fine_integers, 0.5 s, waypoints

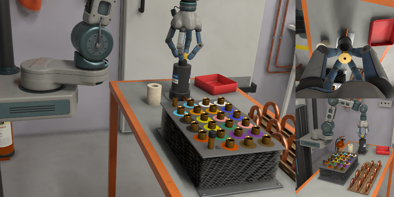R 560 0 177, 0 0 -100, 81 -59 0, 32, tips 0 -26 157, 26 0 157, 0 25 157, -25 0 157. Base. Camera 44 -1222 531, 28 88 -38, 96 -28 6
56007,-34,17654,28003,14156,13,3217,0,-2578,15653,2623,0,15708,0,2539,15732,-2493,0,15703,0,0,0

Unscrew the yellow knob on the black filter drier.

55950,-14,17626,15348,27395,4,1627,0,-1004,14901,75,0,14373,0,-102,14302,111,0,14272,11,0,0
